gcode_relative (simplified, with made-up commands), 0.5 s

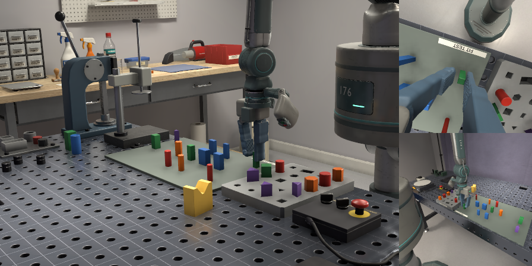R 461 -21 43, 0 0 -100, -24 97 0, 22. Base. Camera 1148 1090 425, -41 -88 -24, -90 43 -4

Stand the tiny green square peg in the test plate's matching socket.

G91 G1 X0.2 Y-0.8 Z-0.4 A0.0 B0.0 C0.0 S0.5
